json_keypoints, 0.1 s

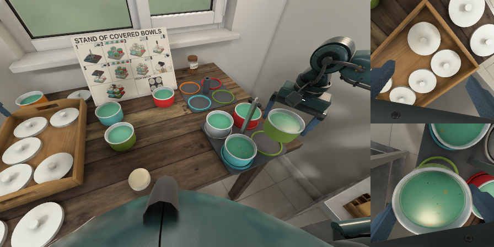R 393 -351 145, -1 0 -100, 71 71 0, 104. L 371 429 247, 0 0 -100, -78 63 0, 110. Base. Camera 108 -9 493, 67 -7 -74, -11 -99 0
{"right": {"points": [393.6, -351.8, 265.1, 349.2, -395.0, 145.2, 436.6, -307.7, 145.1]}, "left": {"points": [370.9, 428.3, 367.3, 320.6, 469.6, 247.3, 421.4, 387.5, 247.3]}, "base": [0.0, 0.0, 0.000]}

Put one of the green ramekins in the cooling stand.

{"right": {"points": [405.8, -351.0, 238.1, 365.0, -391.0, 118.3, 445.1, -310.3, 118.0]}, "left": {"points": [371.1, 428.5, 367.1, 320.8, 469.7, 247.1, 421.5, 387.6, 247.1]}, "base": [-0.2, 0.0, 0.000]}
